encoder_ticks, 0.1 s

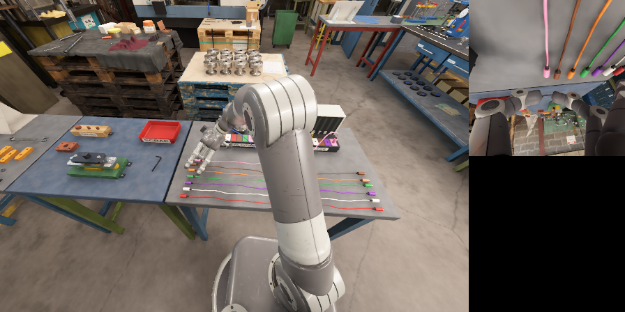R joints -35 31 -11 102 42 65 148, 509 417 64, -15 63 -76, -99 -6 15, 16, tips 0 -21 158, 30 124 157, 0 18 160, -30 124 157. Torso joints 672. Base. Camera 16 167 676, 63 9 -77, 14 -99 0
1647,2401,1917,3210,2525,2789,3735,16,0,-21,158,30,124,157,0,18,160,-30,124,157,672,0,0,2048

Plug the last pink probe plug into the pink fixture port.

1646,2407,1919,3209,2531,2784,3732,16,0,-21,158,30,124,157,0,18,161,-30,124,157,672,0,0,2048
